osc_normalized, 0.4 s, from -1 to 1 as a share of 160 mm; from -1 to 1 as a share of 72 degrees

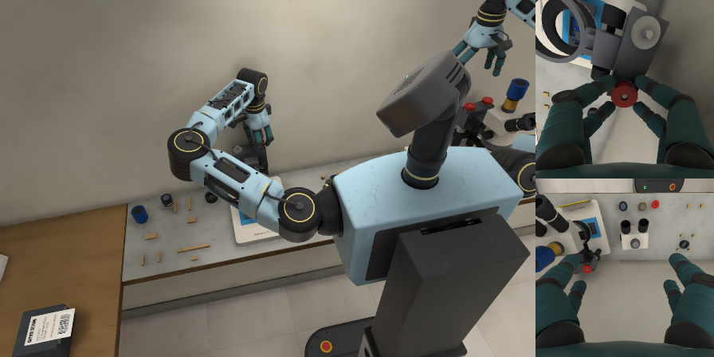R 381 -303 1291, 0 0 -100, 0 100 0, 101, tips 18 -59 131, 19 59 131, -19 59 131, -19 -59 131. L 512 256 1074, 5 0 -100, 95 31 5, 21, tips 19 19 131, 19 -18 131, -19 -20 132, -19 19 131. Base. Camera -395 339 1875, 68 -7 -73, -19 -98 -8

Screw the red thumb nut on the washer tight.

[0.000, 0.000, 0.000, 0.000, 0.000, 0.000, -0.82, 0.000, 0.000, 0.000, 0.000, 0.000, 0.000, 0.000, 0.000, 0.000, 0.000, 0.000, 0.000, -0.002, -0.004, 0.002, -0.032, -0.001, 0.644, 0.63, 0.000, 0.000, 0.000, 0.000, 0.000, 0.000, 0.000, 0.013, -0.002, 0.000, -0.007, -0.001, 0.000, 0.000, 0.000]
